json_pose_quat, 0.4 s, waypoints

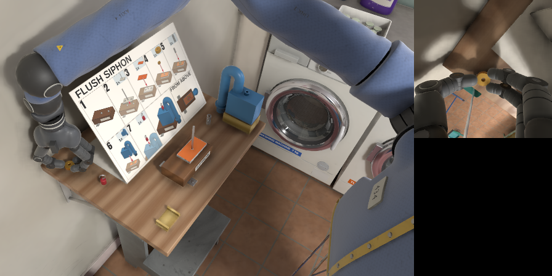R 896 -50 15, 0 -1 -100, -92 -39 0, 16, tips 0 -22 158, 15 17 160, -15 17 160. Camera 407 398 828, 14 -64 -75, -95 -31 8
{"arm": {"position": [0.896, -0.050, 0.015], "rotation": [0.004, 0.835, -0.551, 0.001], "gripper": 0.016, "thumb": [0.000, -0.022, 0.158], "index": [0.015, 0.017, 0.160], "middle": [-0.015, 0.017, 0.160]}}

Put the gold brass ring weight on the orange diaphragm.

{"arm": {"position": [0.896, -0.049, 0.019], "gripper": 0.002, "thumb": [0.000, -0.019, 0.157], "index": [0.015, 0.014, 0.159], "middle": [-0.015, 0.015, 0.159]}}
